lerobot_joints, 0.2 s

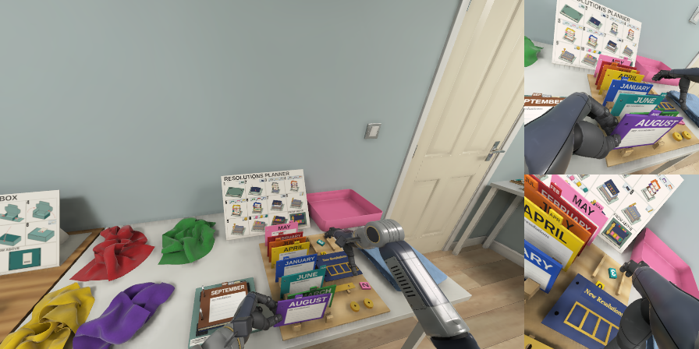R joints 69 50 -57 92 46 -79 0, 523 -397 75, 0 0 -100, 100 0 0, 96, tips 15 -36 106, 21 130 107, 4 130 108, -12 131 105, -30 123 86. L joints 48 19 -98 119 7 -52 82, 377 -114 94, 1 -83 -56, -100 -1 0, 0, tips 15 -39 124, 23 -53 126, 7 -53 125, -10 -41 58, -21 -40 53. Torso joints 479. Base. Head -12 24. Camera 123 -21 615, 89 -19 -41, -21 -98 0
{"right_j1.pos": 69.2, "right_j2.pos": 50.3, "right_j3.pos": -57.1, "right_j4.pos": 91.9, "right_j5.pos": 46.1, "right_j6.pos": -79.0, "right_j7.pos": 0.0, "right_grip.pos": 100, "right_thumb_x.pos": 15.1, "right_thumb_y.pos": -36.3, "right_thumb_z.pos": 106.4, "right_index_x.pos": 20.9, "right_index_y.pos": 129.7, "right_index_z.pos": 106.8, "right_middle_x.pos": 3.7, "right_middle_y.pos": 130.0, "right_middle_z.pos": 108.3, "right_ring_x.pos": -12.2, "right_ring_y.pos": 130.8, "right_ring_z.pos": 104.9, "right_little_x.pos": -29.9, "right_little_y.pos": 122.8, "right_little_z.pos": 86.1, "left_j1.pos": 48.3, "left_j2.pos": 19.0, "left_j3.pos": -98.5, "left_j4.pos": 118.8, "left_j5.pos": 6.6, "left_j6.pos": -52.2, "left_j7.pos": 82.0, "left_grip.pos": 0, "left_thumb_x.pos": 15.0, "left_thumb_y.pos": -39.4, "left_thumb_z.pos": 124.1, "left_index_x.pos": 23.3, "left_index_y.pos": -53.4, "left_index_z.pos": 125.8, "left_middle_x.pos": 7.1, "left_middle_y.pos": -53.3, "left_middle_z.pos": 125.1, "left_ring_x.pos": -10.0, "left_ring_y.pos": -41.3, "left_ring_z.pos": 58.4, "left_little_x.pos": -21.5, "left_little_y.pos": -40.2, "left_little_z.pos": 53.1, "t1.pos": 479.4, "forward.pos": 0.0, "left.pos": 0.0, "turn_left.pos": 0.0, "pan.pos": -12.0, "tilt.pos": 24.0}

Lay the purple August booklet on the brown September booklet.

{"right_j1.pos": 69.2, "right_j2.pos": 50.2, "right_j3.pos": -57.1, "right_j4.pos": 91.9, "right_j5.pos": 46.0, "right_j6.pos": -79.0, "right_j7.pos": -0.1, "right_grip.pos": 100, "right_thumb_x.pos": 14.9, "right_thumb_y.pos": -36.7, "right_thumb_z.pos": 106.3, "right_index_x.pos": 20.9, "right_index_y.pos": 129.7, "right_index_z.pos": 106.7, "right_middle_x.pos": 3.7, "right_middle_y.pos": 130.2, "right_middle_z.pos": 108.2, "right_ring_x.pos": -12.1, "right_ring_y.pos": 130.9, "right_ring_z.pos": 104.8, "right_little_x.pos": -30.5, "right_little_y.pos": 125.0, "right_little_z.pos": 82.8, "left_j1.pos": 59.4, "left_j2.pos": 26.8, "left_j3.pos": -103.6, "left_j4.pos": 125.2, "left_j5.pos": 15.8, "left_j6.pos": -53.0, "left_j7.pos": 81.1, "left_grip.pos": 0, "left_thumb_x.pos": 16.9, "left_thumb_y.pos": -55.2, "left_thumb_z.pos": 117.8, "left_index_x.pos": 21.8, "left_index_y.pos": -45.5, "left_index_z.pos": 122.4, "left_middle_x.pos": 5.7, "left_middle_y.pos": -46.2, "left_middle_z.pos": 121.4, "left_ring_x.pos": -10.1, "left_ring_y.pos": -41.6, "left_ring_z.pos": 57.2, "left_little_x.pos": -21.2, "left_little_y.pos": -40.6, "left_little_z.pos": 52.4, "t1.pos": 479.8, "forward.pos": 0.0, "left.pos": 0.0, "turn_left.pos": 0.0, "pan.pos": -12.0, "tilt.pos": 24.0}
